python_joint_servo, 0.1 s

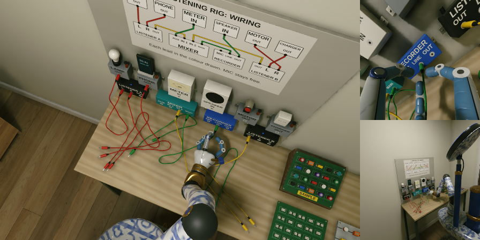R joints 36 42 25 131 -16 -72 152, 636 -79 116, 100 -1 -6, -6 -25 -97, 26, tips 0 -21 133, 18 11 133, -18 11 132. Torso joints 460. Base. Camera 199 -93 1282, 35 13 -93, 38 -92 1
arm.servo_j([0.631, 0.727, 0.438, 2.282, -0.272, -1.259, 2.659])
arm.gripper.move(0.026)
arm.move_thumb(0.000, -0.021, 0.133)
arm.move_index(0.018, 0.011, 0.133)
arm.move_middle(-0.018, 0.011, 0.132)
torso.move(0.460)
base.move(0.000, 0.000, 0.000)

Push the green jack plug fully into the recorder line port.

arm.servo_j([0.617, 0.760, 0.439, 2.222, -0.266, -1.230, 2.656])
arm.move_middle(-0.019, 0.011, 0.133)
